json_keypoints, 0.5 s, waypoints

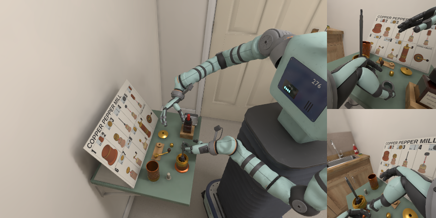R 457 -163 1033, -7 82 -57, 100 9 0, 70, tips 12 -2 104, 20 80 106, 5 81 105. L 395 -117 906, 28 -77 -58, -94 -34 0, 39, tips 13 -4 105, 13 -75 105, 5 -37 62. Base. Camera 595 397 1686, -12 -70 -70, -98 20 -3
{"right": {"points": [466.0, -261.2, 1102.1, 412.5, -167.5, 1033.0, 501.9, -159.3, 1033.2], "thumb": [12.3, -2.1, 104.3], "index": [19.7, 80.0, 105.8], "middle": [5.3, 80.6, 105.4]}, "left": {"points": [361.3, -25.1, 975.2, 367.4, -127.1, 905.7, 422.8, -106.9, 905.9], "thumb": [12.9, -4.0, 104.5], "index": [12.8, -74.6, 105.4], "middle": [5.1, -36.5, 62.1]}, "base": [0.0, 0.0, 0.000]}

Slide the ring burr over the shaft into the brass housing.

{"right": {"points": [466.1, -261.3, 1102.1, 412.6, -167.6, 1033.0, 502.1, -159.4, 1033.3], "thumb": [12.4, -2.0, 104.3], "index": [19.6, 80.2, 105.8], "middle": [5.3, 80.8, 105.4]}, "left": {"points": [369.6, -41.8, 935.9, 375.1, -144.5, 867.2, 431.1, -124.0, 867.0], "thumb": [13.0, -3.9, 104.5], "index": [13.1, -74.7, 105.5], "middle": [5.9, -36.5, 62.3]}, "base": [-0.1, 0.0, 0.000]}
